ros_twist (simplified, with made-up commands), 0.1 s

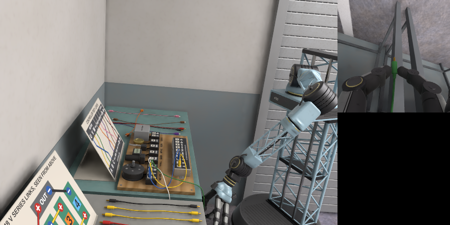R 789 278 683, 57 -2 -82, 2 100 -1, 10, tips 0 -16 177, 30 125 157, 0 17 179, -30 125 157. Base. Camera 1528 1372 1612, -40 -86 -32, -92 39 8

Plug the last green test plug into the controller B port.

twist: {linear: {x: -0.028, y: -0.003, z: 0.049}, angular: {x: 0.00, y: 0.00, z: 0.00}}
gripper: {position: 0.000}
thumb: {thumb_x: 0.000, thumb_y: 0.082, thumb_z: -0.038}
index: {index_x: 0.000, index_y: -0.035, index_z: 0.030}
middle: {middle_x: 0.000, middle_y: -0.126, middle_z: -0.072}
ring: {ring_x: 0.000, ring_y: -0.035, ring_z: 0.030}
cmd_vel: {linear: {x: 0.000, y: 0.000}, angular: {z: 0.00}}
